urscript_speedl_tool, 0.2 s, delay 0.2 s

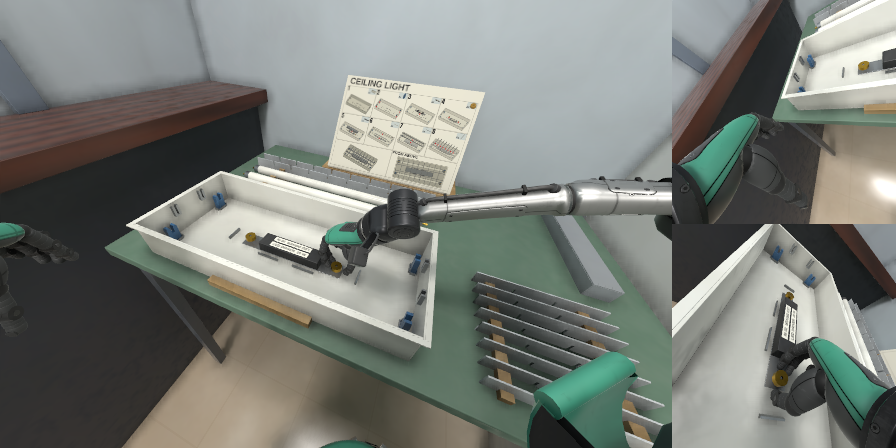R 29 411 330, 1 100 0, -81 1 59, 30, tips 15 24 124, 24 70 125, 6 68 125, -10 40 66, -21 39 60. L -393 293 180, 0 100 0, 32 0 -95, 96, tips 15 12 123, 21 -106 124, 4 -106 125, -13 -107 122, -28 -104 102. Base. Head -19 31. Camera 435, 4 65 76, 100 -6 0

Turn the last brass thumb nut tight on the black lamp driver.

speedl(in_tool([0.000, 0.000, 0.000, 0.01, 0.00, -1.17]), a=5) # right
rq_move(171) # right
set_thumb([0.000, 0.000, 0.000]) # right
set_index([0.000, 0.000, 0.000]) # right
set_middle([0.000, 0.000, 0.000]) # right
set_ring([0.000, 0.000, 0.000]) # right
set_little([0.000, 0.000, 0.000]) # right
speedl(in_tool([0.000, 0.000, 0.000, 0.00, 0.00, 0.00]), a=5) # left
rq_move(0) # left
set_thumb([0.000, 0.000, 0.000]) # left
set_index([0.000, 0.000, 0.000]) # left
set_middle([0.000, 0.000, 0.000]) # left
set_ring([0.000, 0.000, 0.000]) # left
set_little([0.000, 0.000, 0.000]) # left
set_base([0.000, 0.000, 0.00])
set_head([0.00, 0.00])
